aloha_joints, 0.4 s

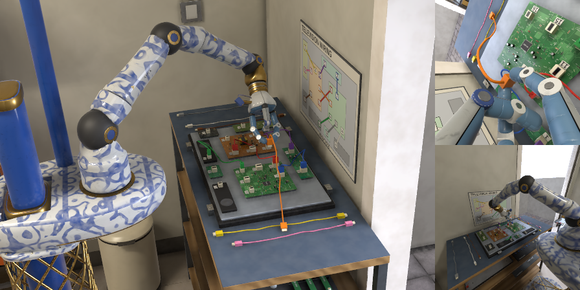R joints -39 54 -22 74 -25 77 -56, 567 70 149, -2 -73 -68, 1 68 -73, 23, tips 0 29 103, 15 3 149, -14 4 149. Torso joints 591. Base. Camera 109 -1515 1053, 16 86 -49, 97 -22 -6
[-0.686, 0.936, -0.389, 1.298, -0.435, 1.340, -0.973, 0.16, 0.000, 0.029, 0.103, 0.015, 0.003, 0.149, -0.014, 0.004, 0.149, 0.591, 0.000, 0.000, 0.000]

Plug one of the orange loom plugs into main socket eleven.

[-0.716, 1.050, -0.401, 1.233, -0.398, 1.324, -0.936, 0.06, 0.000, 0.029, 0.103, 0.001, 0.000, 0.144, 0.000, 0.001, 0.143, 0.591, 0.000, 0.000, 0.000]
